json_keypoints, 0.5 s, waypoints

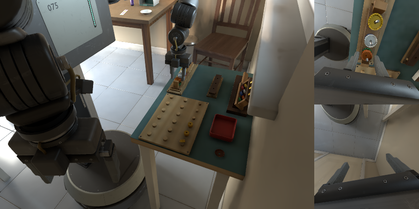R 480 -369 272, 0 0 -100, 88 47 0, 110. L 381 279 52, 0 0 -100, 100 7 0, 43. Camera 696 -455 588, -39 64 -66, 88 48 -5
{"right": {"points": [480.4, -369.6, 392.3, 422.8, -399.8, 272.3, 537.9, -339.2, 272.3]}, "left": {"points": [380.2, 279.6, 172.0, 412.3, 281.2, 52.1, 349.0, 276.9, 51.9]}}

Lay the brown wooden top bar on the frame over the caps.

{"right": {"points": [480.8, -369.4, 392.6, 423.2, -399.5, 272.5, 538.3, -339.0, 272.6]}, "left": {"points": [433.1, 307.4, 212.0, 465.2, 309.5, 92.1, 401.9, 305.3, 91.9]}}
